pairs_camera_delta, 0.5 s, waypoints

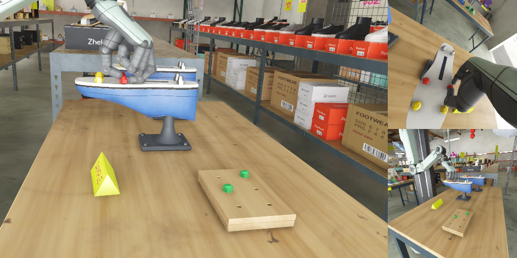R -153 -103 777, -23 93 27, 97 24 0, 5, tips 25 40 129, 24 73 132, 8 54 78, -13 51 69. Base. Camera 297, 6 -96 -29

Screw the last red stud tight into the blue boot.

position x=-1 y=-7 z=-3 rotation rx=+5.0 ry=-38.8 rz=-11.7 grip=+17 thumb thumb_x=-6 thumb_y=-17 thumb_z=-1 index index_x=+0 index_y=+3 index_z=-2 middle middle_x=+0 middle_y=-1 middle_z=+10 ring ring_x=+0 ring_y=-2 ring_z=+10 | base forward=+0 left=+0 turn_left=+0.0
